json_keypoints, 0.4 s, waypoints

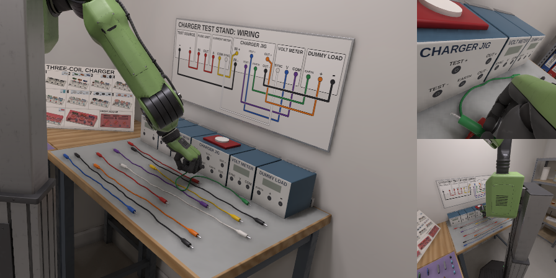R 234 -472 29, 12 -7 -99, -38 -92 2, 0, tips 17 36 105, 19 50 108, 7 45 63, -10 43 56. Base. Camera -921 -461 536, 95 -5 -31, -2 -99 11
{"arm": {"points": [219.4, -463.3, 148.2, 238.2, -462.7, 29.3, 230.6, -481.1, 29.7], "thumb": [17.1, 35.5, 105.4], "index": [19.3, 50.4, 108.4], "middle": [6.6, 44.6, 62.9], "ring": [-10.2, 43.0, 55.7]}, "base": [0.0, 0.0, 0.000]}

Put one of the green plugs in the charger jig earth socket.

{"arm": {"points": [217.2, -464.6, 156.8, 224.5, -480.1, 37.6, 210.8, -495.0, 40.5], "thumb": [18.1, 42.5, 102.3], "index": [21.2, 42.0, 102.5], "middle": [6.6, 44.2, 63.1], "ring": [-10.2, 43.0, 55.6]}}
